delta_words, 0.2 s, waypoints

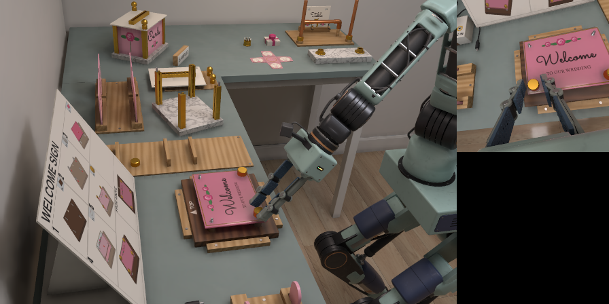R 117 687 798, -58 79 -18, -31 -1 95, 35. Base. Camera 761, 3 57 82, 100 -6 0

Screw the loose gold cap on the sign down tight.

R left 4 down 3 tipaway 8 cw 2 tipright 27 B500500500
